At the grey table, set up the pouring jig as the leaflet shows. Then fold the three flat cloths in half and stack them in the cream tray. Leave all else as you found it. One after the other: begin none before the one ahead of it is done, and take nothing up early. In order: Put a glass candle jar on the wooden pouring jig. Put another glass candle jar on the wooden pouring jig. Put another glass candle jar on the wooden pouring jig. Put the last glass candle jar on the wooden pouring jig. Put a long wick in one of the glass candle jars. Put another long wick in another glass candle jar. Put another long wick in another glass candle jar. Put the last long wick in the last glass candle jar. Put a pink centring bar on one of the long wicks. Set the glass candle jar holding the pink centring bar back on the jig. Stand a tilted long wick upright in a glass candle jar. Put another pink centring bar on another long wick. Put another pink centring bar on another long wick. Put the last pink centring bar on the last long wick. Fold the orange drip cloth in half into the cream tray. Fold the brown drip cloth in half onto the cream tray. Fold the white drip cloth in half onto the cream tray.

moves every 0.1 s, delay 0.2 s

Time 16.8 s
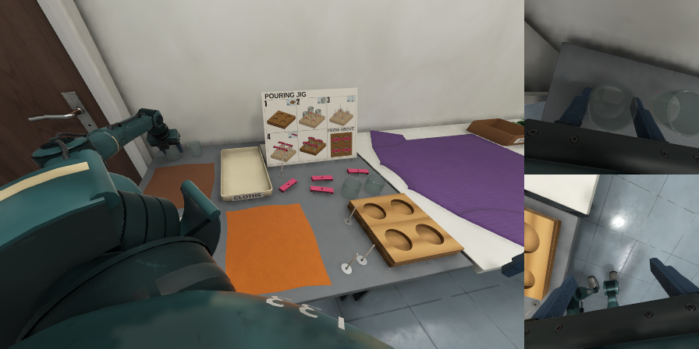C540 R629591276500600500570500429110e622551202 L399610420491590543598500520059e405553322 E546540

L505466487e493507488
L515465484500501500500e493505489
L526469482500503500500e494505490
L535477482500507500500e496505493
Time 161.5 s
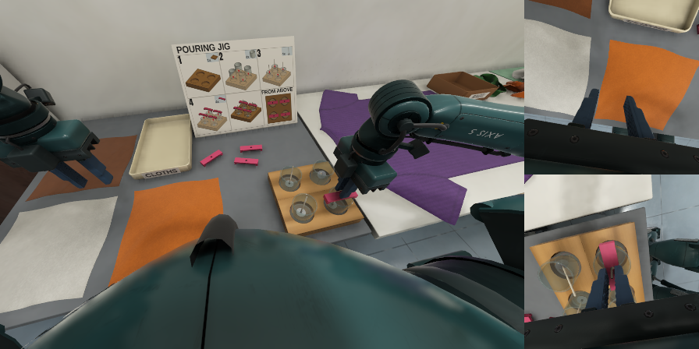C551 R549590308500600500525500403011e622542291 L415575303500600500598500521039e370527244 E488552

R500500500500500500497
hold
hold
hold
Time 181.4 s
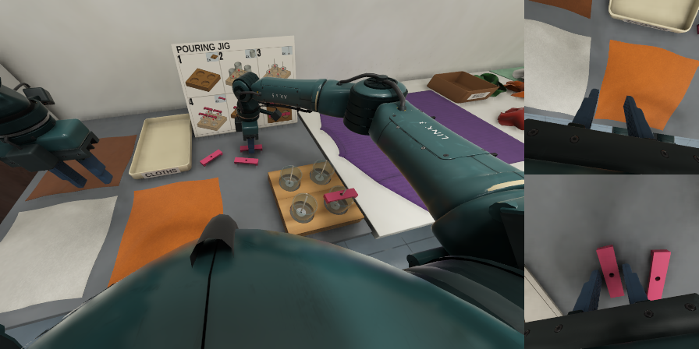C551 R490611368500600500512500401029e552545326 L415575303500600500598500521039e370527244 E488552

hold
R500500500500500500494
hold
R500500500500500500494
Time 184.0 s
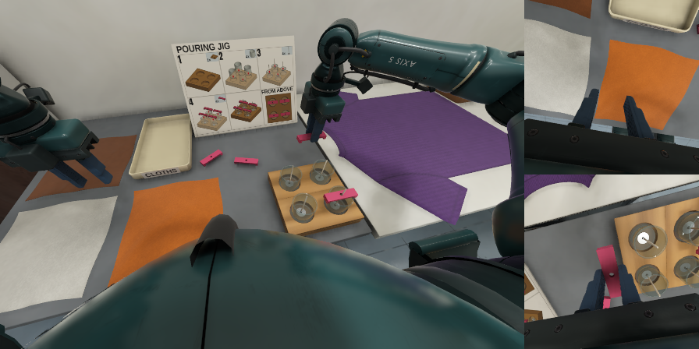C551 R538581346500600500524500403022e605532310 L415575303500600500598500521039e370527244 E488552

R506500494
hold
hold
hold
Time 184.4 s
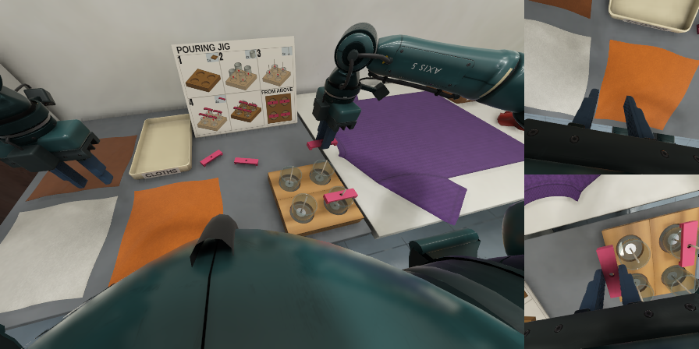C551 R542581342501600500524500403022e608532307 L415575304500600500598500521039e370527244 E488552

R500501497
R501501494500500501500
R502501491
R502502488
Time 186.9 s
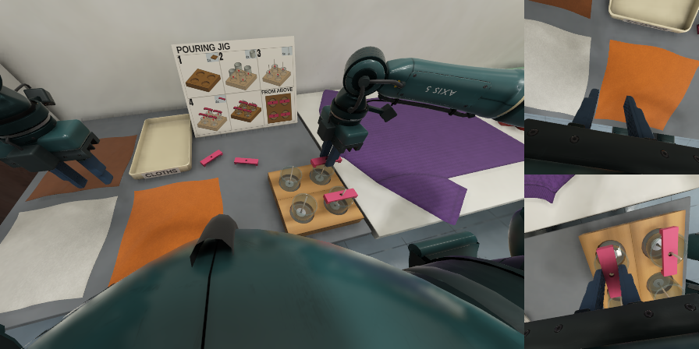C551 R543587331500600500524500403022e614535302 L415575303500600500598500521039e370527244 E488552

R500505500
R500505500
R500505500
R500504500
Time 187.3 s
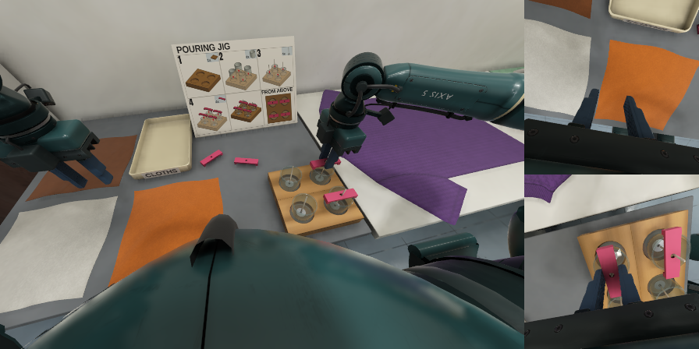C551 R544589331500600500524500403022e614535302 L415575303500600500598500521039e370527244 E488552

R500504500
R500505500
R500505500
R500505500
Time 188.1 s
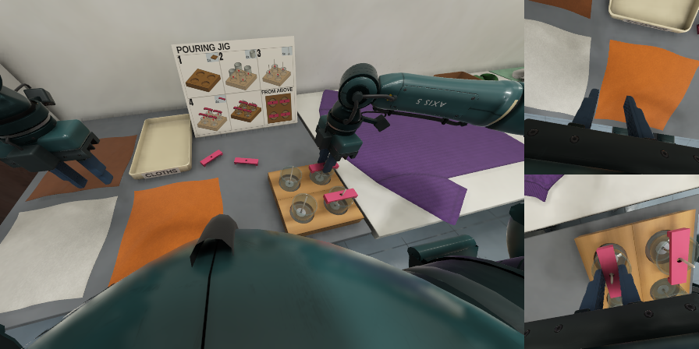C551 R543593331500600500524500403022e614537302 L415575303500600500598500521039e370527244 E488552

hold
R500501500
R500502500
hold
R500500500
hold
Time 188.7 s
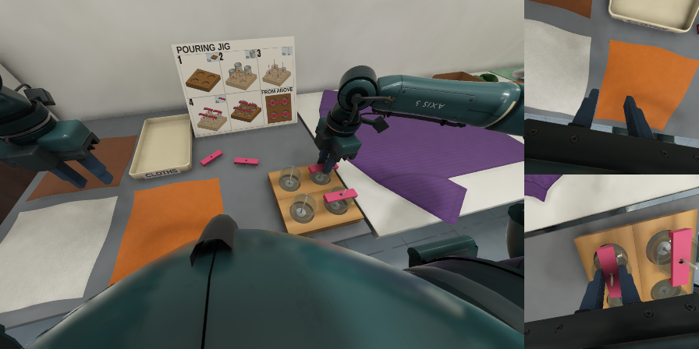C551 R544594331500600500524500403022e614537302 L415575304500600500598500521039e370527244 E488552

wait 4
R500500500500500500510
R500500500500500500504
hold
hold
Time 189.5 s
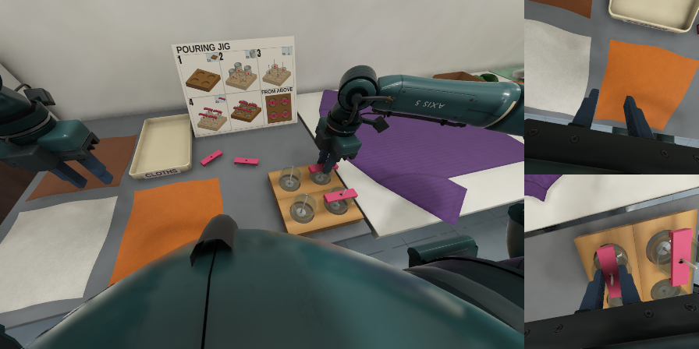C551 R544594331500600500524500403027e614537302 L415575303500600500598500521039e370527244 E488552

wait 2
R500499500
R500497500
R500495500
R500494500
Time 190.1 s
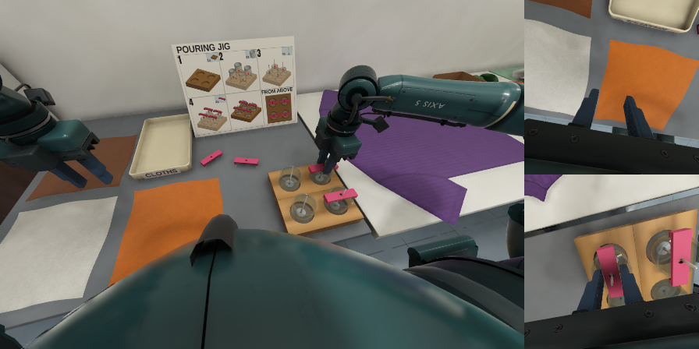C551 R544593331500600500524500403026e614537302 L415575303500600500598500521039e370527244 E488552

R500493500
R500494500
hold
R500499500
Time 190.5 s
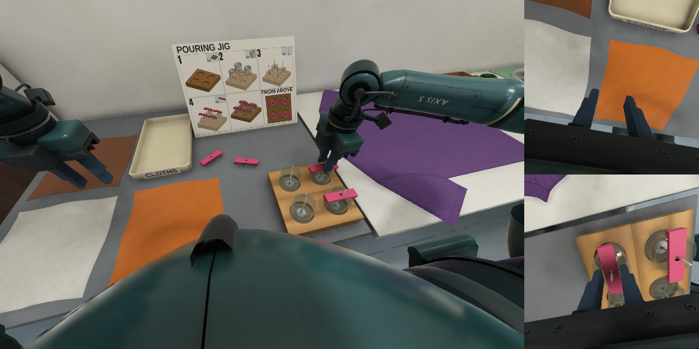C551 R544591331500600500524500403026e614536302 L415575303500600500598500521039e370527244 E488552

hold
hold
R500493500
R499485501
R491480503
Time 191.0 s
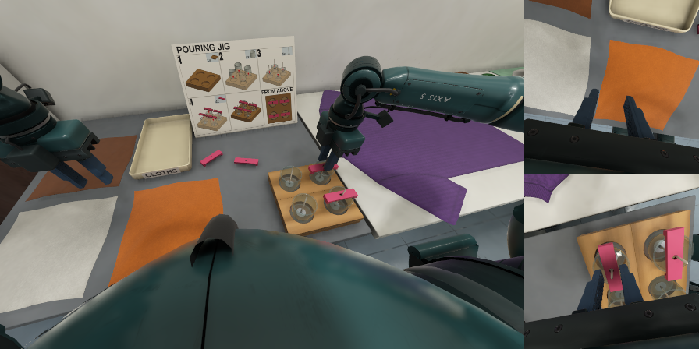C551 R544589331500600500524500403026e614536302 L415575303500600500598500521039e370527244 E488552

R482481507500499500504
R470489511
R462497514
R458501516500500500503
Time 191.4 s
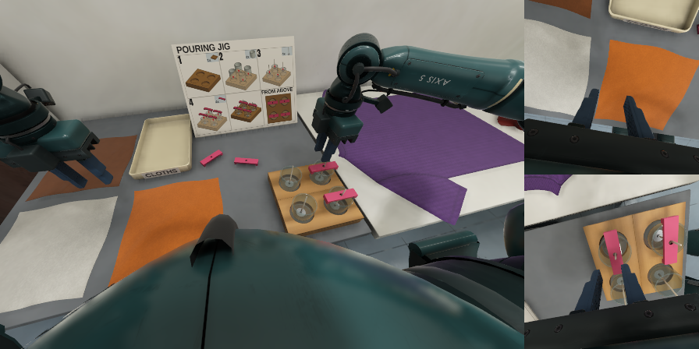C551 R536582334500600500525500403030e607533308 L415575304500600500598500521039e370527244 E488552

R458501516501500500505
R458501516e459496522
R458502516500501500500e459496519
R459506516500504500500e459498516
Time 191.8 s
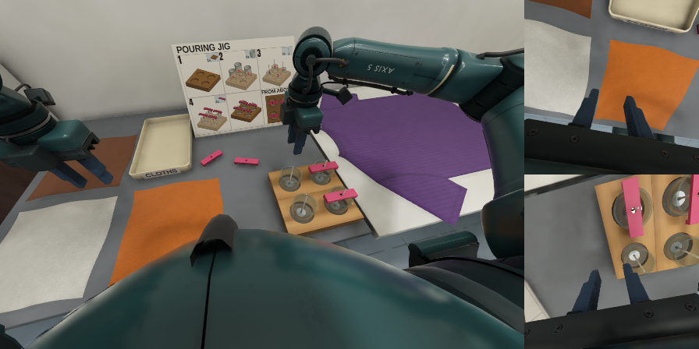C551 R517582340500600500525500403035e590532319 L415575303500600500598500521039e370527244 E488552

R460511515501508500503e461503513
R461516515501512501500
R464519514501515501500
R468520513500517500500
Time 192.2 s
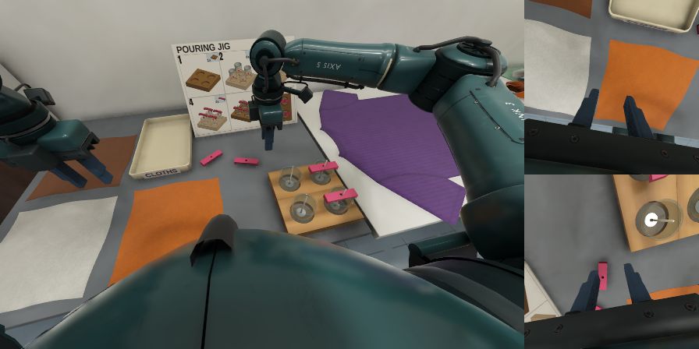C551 R500586347500600500514500401038e572533325 L415575304500600500598500521039e370527244 E488552

R472520511500516500500
R482523507501510500500
R491526504
R497523502
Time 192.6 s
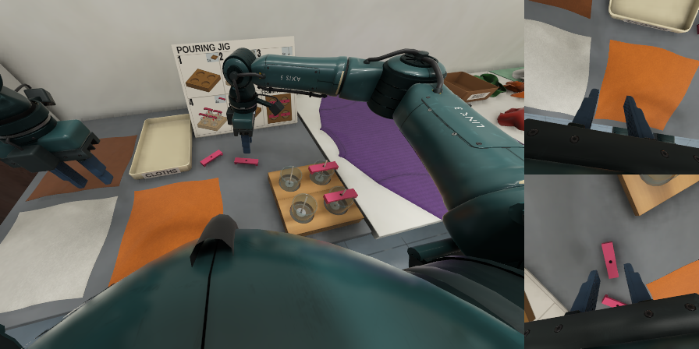C551 R488596351500600500493500400038e559538327 L415575303500600500598500521039e370527244 E488552

R499517501
R500509500
hold
hold
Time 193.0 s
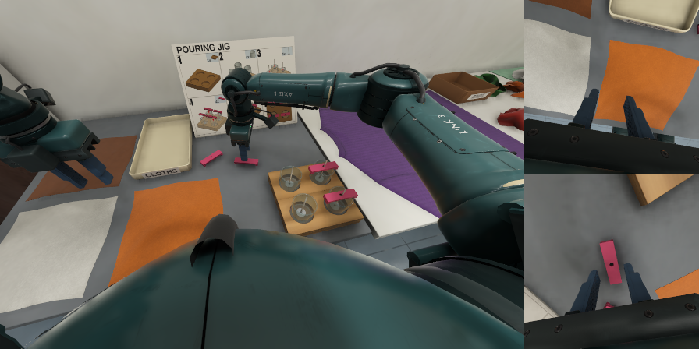C551 R487603352500600500493500400038e558541327 L415575303500600500598500521039e370527244 E488552

hold
R500502500
R500504500500500500497
R500507500
R500508500500501500500
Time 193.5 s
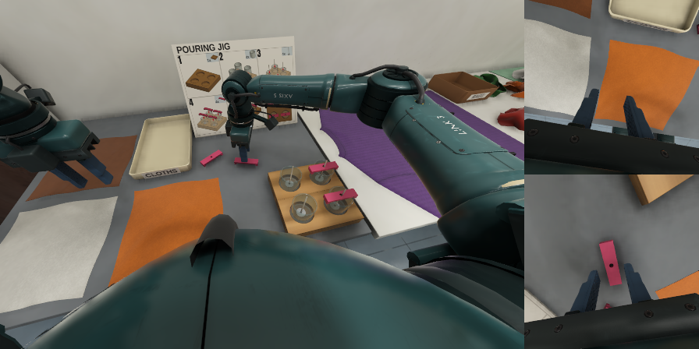C551 R487604352500600500493500400036e558542327 L415575303500600500598500521039e370527244 E488552

R501510499
R501511499500501501500
R500509500
R500507501
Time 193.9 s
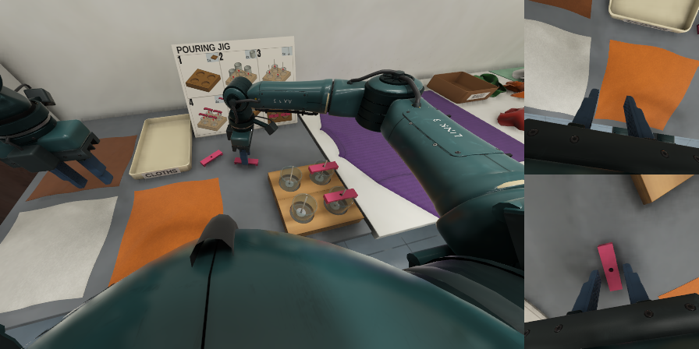C551 R487608351500600500491500400035e558544327 L415575303500600500598500521039e370527244 E488552

R500506500
R500505500
hold
hold
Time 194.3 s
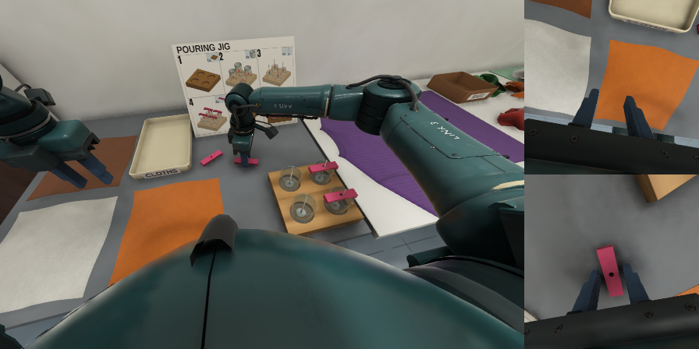C551 R487611352499600500491500400035e558545326 L415575303500600500598500521039e370527244 E488552

hold
R500500500500500500494
hold
R500500500500500500494
R500500500500500500494
hold
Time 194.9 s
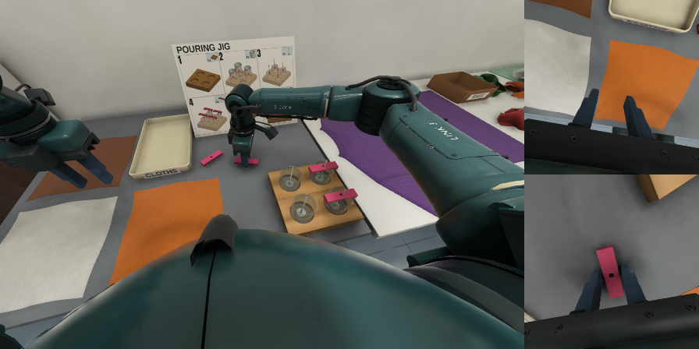C551 R487611352499600500491500400028e558545326 L415575303500600500598500521039e370527244 E488552

R500500500500500500494
hold
R500500500500500500494
hold
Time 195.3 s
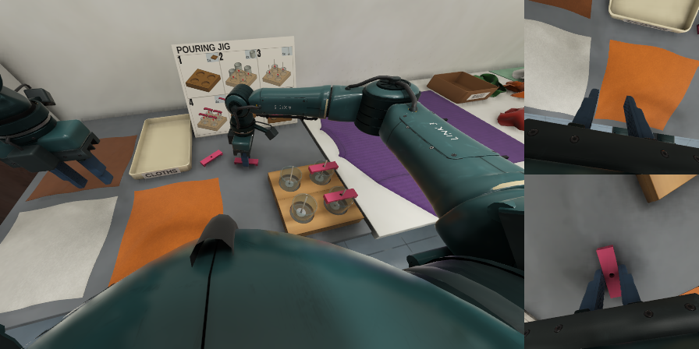C551 R487611352499600500491500400022e558545326 L415575303500600500598500521039e370527244 E488552

hold
R500492499
R501483499
R502473499
R503467498
R508463493
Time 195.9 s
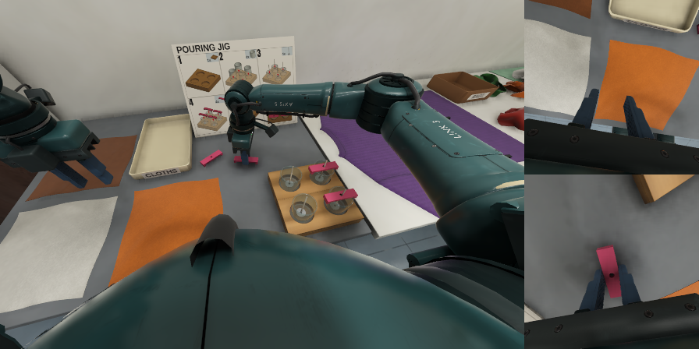C551 R487606351499600500491500400022e559542327 L415575303500600500598500521039e370527244 E488552

R514463487499499500500
R522470480499494500500
R527478475499488499500
R530485471499486499500
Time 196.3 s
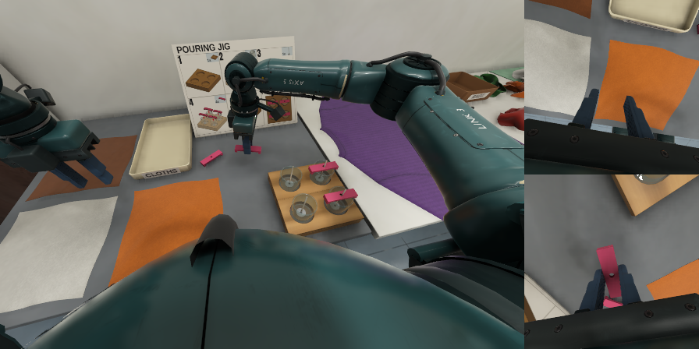C551 R492590347499600500493500400022e567535326 L415575303500600500598500521039e370527244 E488552

R532488470499487499500
R533490469499487499500
R531491468499486500500
R530493467500490500500e532494486
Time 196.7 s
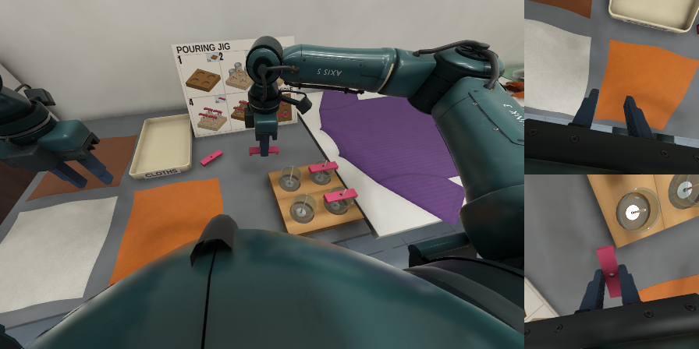C551 R505584335500600500513500401022e582532322 L415575303500600500598500521039e370527244 E488552

R529495466
R523498468499499499500
R518500473
R513500480
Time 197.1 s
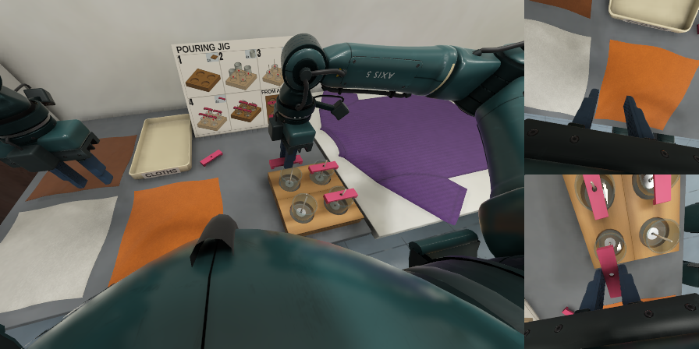C551 R518581321500600501524501403022e595531317 L415575304500600500598500521039e370527244 E488552

R509500486
R504501492
hold
hold
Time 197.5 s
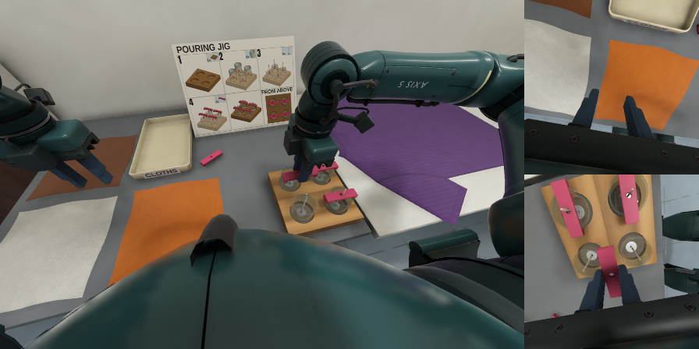C551 R524581313501600500524500403022e599531314 L415575304500600500598500521039e370527244 E488552

R500500500
hold
R501500498
R501501495
R502502491
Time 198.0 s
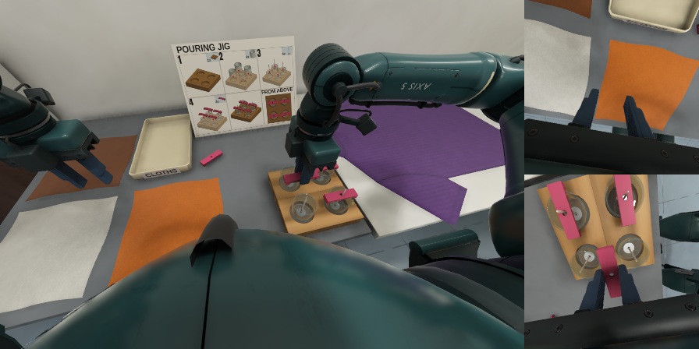C551 R524581312501600500524500403022e599531314 L415575303500600500598500521039e370527244 E488552

R503502488
R504502487500500501500
R504502486
R503503487
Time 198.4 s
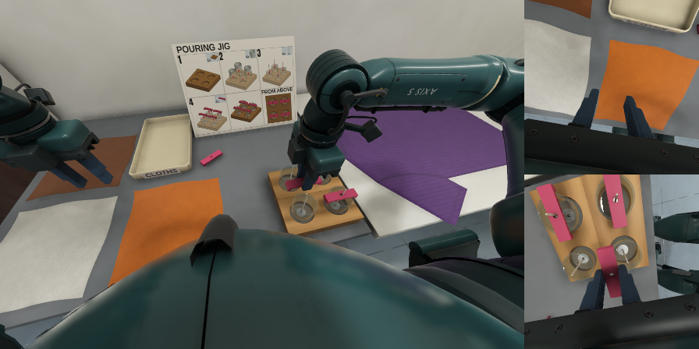C551 R525582308500600500524500403022e600531313 L415575303500600500598500521039e370527244 E488552

R502504490
R502504493
R501503495
hold
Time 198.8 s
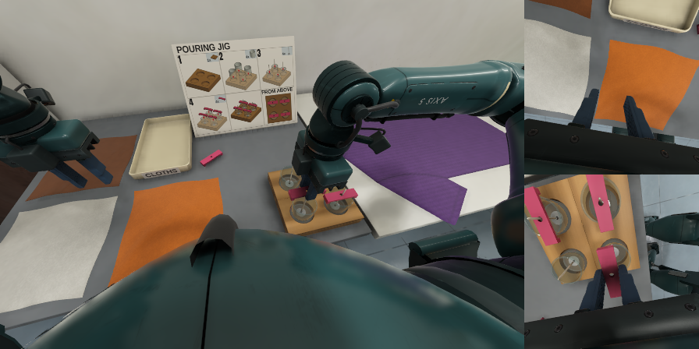C551 R526583303500600500524500403022e601532313 L415575303500600500598500521039e370527244 E488552

R500501500
hold
R500500500
hold
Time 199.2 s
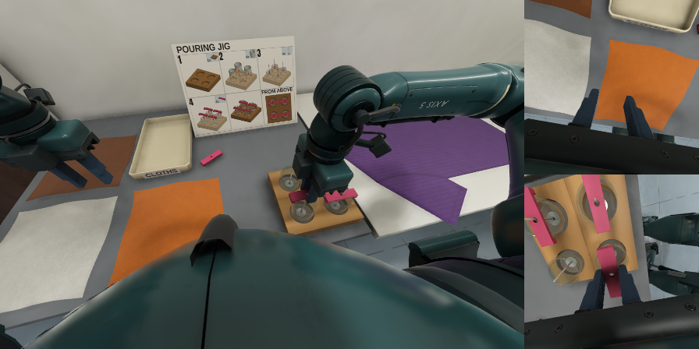C551 R526584302500600500524500403022e601532313 L415575303500600500598500521039e370527244 E488552

R500501500
R500502500
R500503500
R500503500
R500504500
R500504500
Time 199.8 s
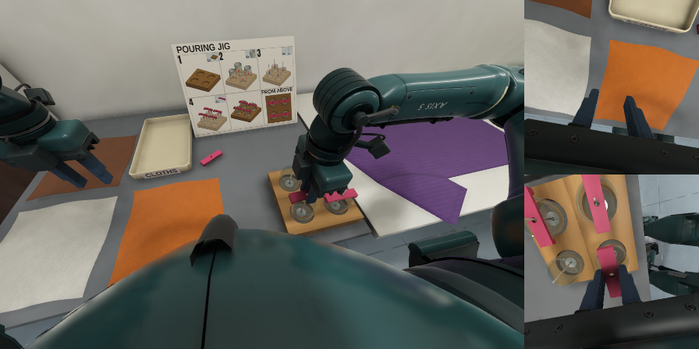C551 R526585303500600500524500403022e601533313 L415575303500600500598500521039e370527244 E488552

R500503500
R500503500
R500504500
R500504500
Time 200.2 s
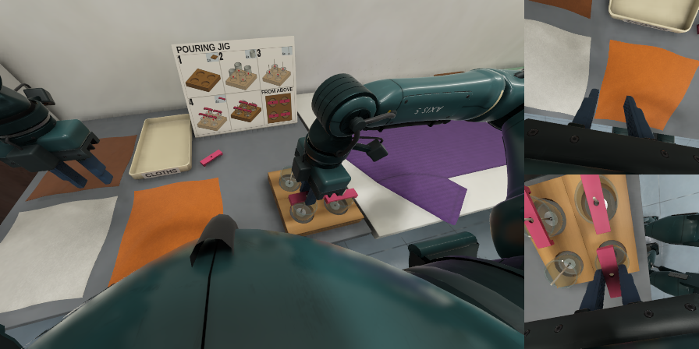C551 R526586303500600500524500403022e601534313 L415575303500600500598500521039e370527244 E488552

R500504500
R500504500
R500505500
R500505500
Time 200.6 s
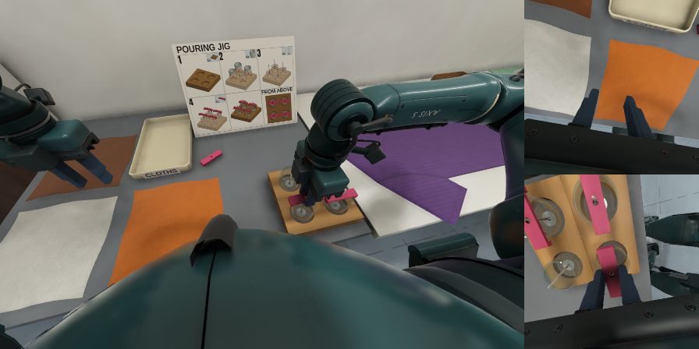C551 R526588303500600500524500403022e601535313 L415575303500600500598500521039e370527244 E488552

R500505500
R500504500
R500505500e499497500
R501505499e501498499
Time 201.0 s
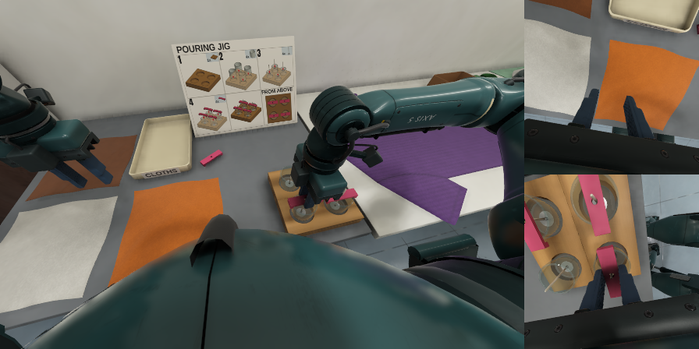C551 R526590303500600500524500403022e601536313 L415575303500600500598500521039e370527244 E488552

R500504499
R500504500
R500503500
R500503500
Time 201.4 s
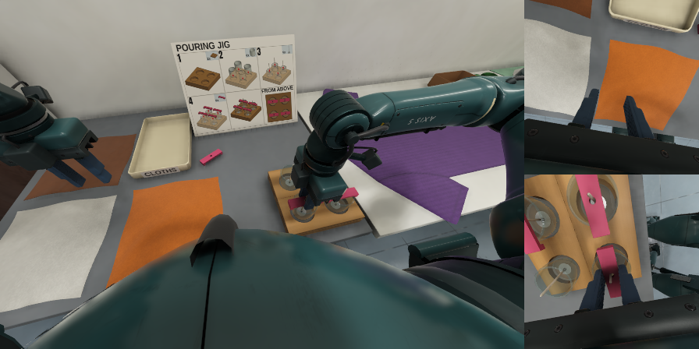C551 R526591302500600500524500403022e602535313 L415574303500600500598500521039e370527244 E488552

R500502500
R500502500
hold
R500501500
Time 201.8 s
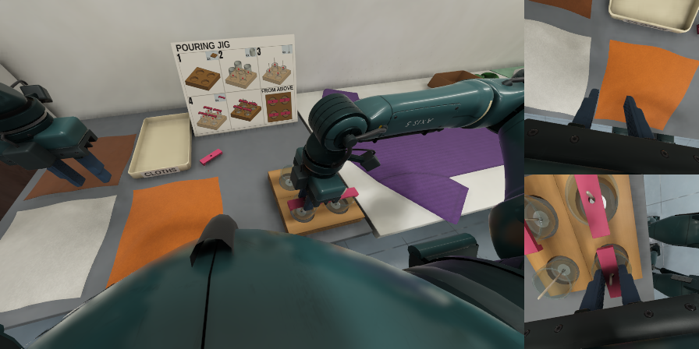C551 R527592302500600500524500403022e602535313 L415574304500600500598500521039e370527244 E488552

R500502500
R500500500
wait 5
R500500500500500500510
R500500500500500500504
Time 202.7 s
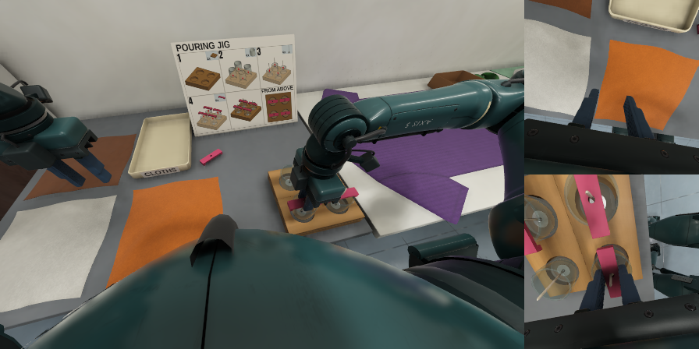C551 R527593302500600500524500403022e602535313 L415574303500600500598500521039e370527244 E488552

hold
hold
hold
hold
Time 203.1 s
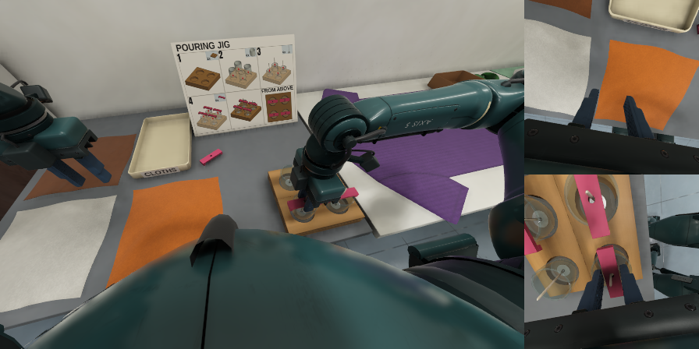C551 R527593302500600500524500403026e602535313 L415574303500600500598500521039e370527244 E488552

R500499500
R500497500
R500495500
R500494500
R500493500
R500494500
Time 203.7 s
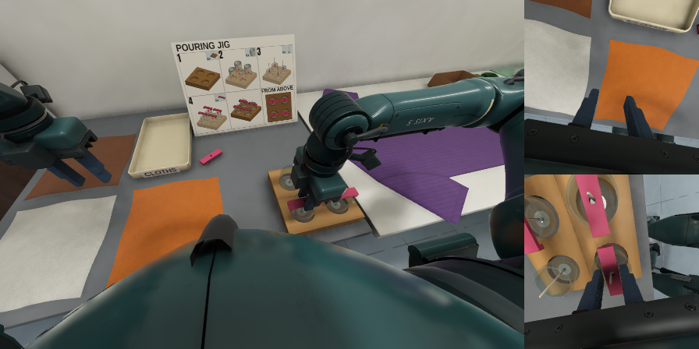C551 R527591302500600500524500403026e602535313 L415574303500600500598500521039e370527244 E488552

hold
R500499500
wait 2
R500493500
R499485501
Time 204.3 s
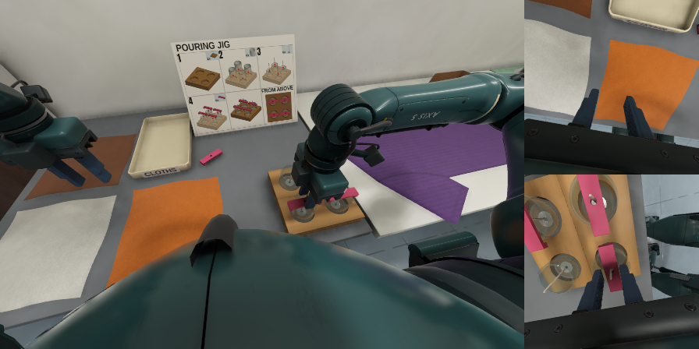C551 R527589302500600500524500403026e602534313 L415574303500600500598500521039e370527244 E488552

R493480506
R486480511500500500503
R476488518
R469497524
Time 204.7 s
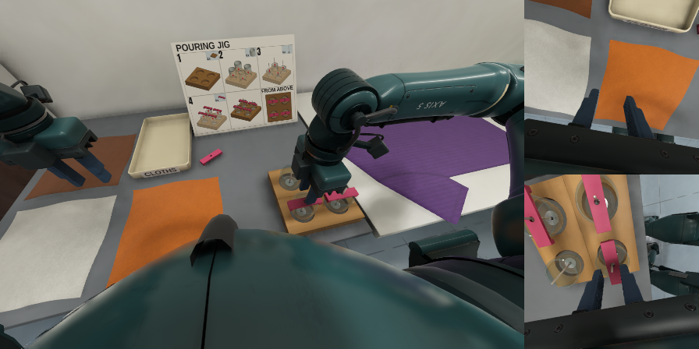C551 R524582304500600500524500403026e599530314 L415574304500600500598500521039e370527244 E488552

R465501528
R465501528501500500503
R465501527e466498513
R465501527e466496510
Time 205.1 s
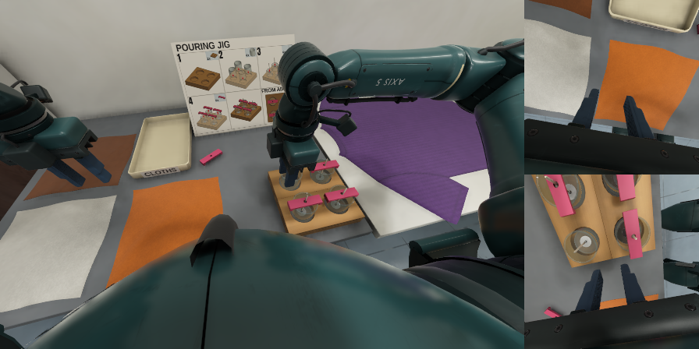C551 R511580314500600500524499403032e584530321 L415574303500600500598500521039e370527244 E488552

R465502528
R465501528500500500504
R465500528
R465502527501499501500
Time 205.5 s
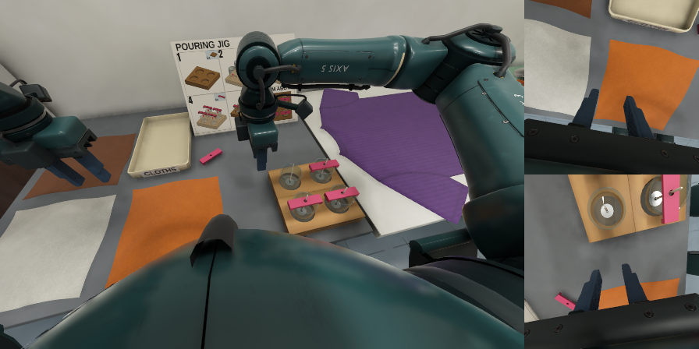C551 R495580326500600500524500403036e569528325 L415573303500600500598500521039e370527244 E488552

R467505526501495501500
R469507525501490500500
R472509523501486500500
R474511521501484501500
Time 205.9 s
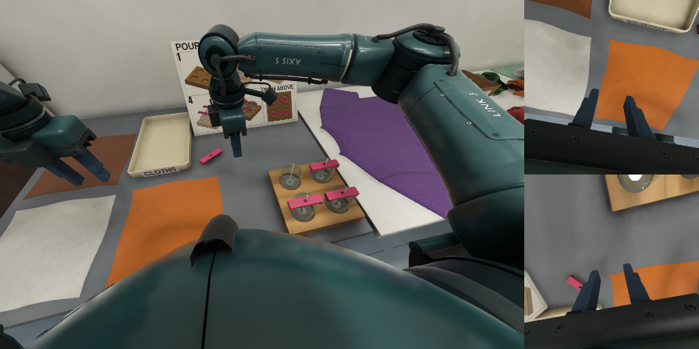C551 R480581337500600499529499404036e553530326 L415573304500600500598500521039e370527244 E488552

R476512520501484501500
R476512519501483500500
R476512519501483500500
R476511519500483500503
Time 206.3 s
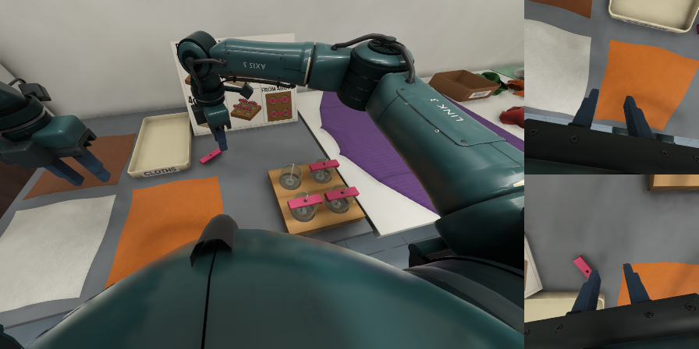C551 R469586346500600500550500414036e540533325 L415573303500600500598500521039e370527244 E488552

R479511517500484500500
R483512514501486501500
R489518510501491501500
R494523506
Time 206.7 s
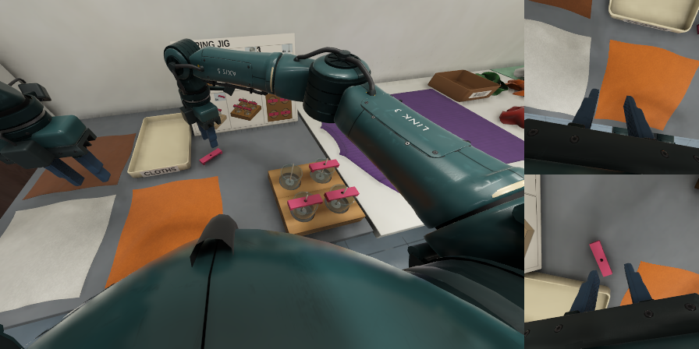C551 R459591353501600499570499428039e526536320 L415573303500600500598500521039e370527244 E488552

R497522503
R499516501
R499509500
hold
